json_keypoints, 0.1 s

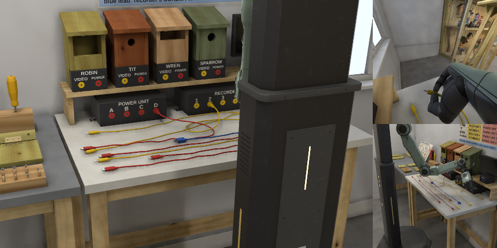R 534 -427 100, 39 -33 -86, -69 -73 -3, 0, tips 23 42 128, 25 66 131, 8 54 76, -14 51 67. Base. Camera -976 626 630, 86 -36 -36, -38 -93 1
{"arm": {"points": [487.8, -386.8, 203.3, 541.2, -419.4, 100.4, 527.5, -433.9, 99.8], "thumb": [22.8, 41.6, 128.2], "index": [25.0, 66.4, 130.7], "middle": [8.3, 54.5, 75.6], "ring": [-13.7, 51.5, 67.2]}, "base": [0.0, 0.0, 0.000]}

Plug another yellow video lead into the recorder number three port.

{"arm": {"points": [481.2, -347.7, 209.5, 539.3, -369.4, 106.3, 527.8, -385.7, 105.2], "thumb": [23.8, 49.0, 125.7], "index": [25.9, 57.9, 126.2], "middle": [8.3, 54.6, 75.6], "ring": [-13.7, 51.1, 67.4]}, "base": [0.1, 0.0, 0.000]}
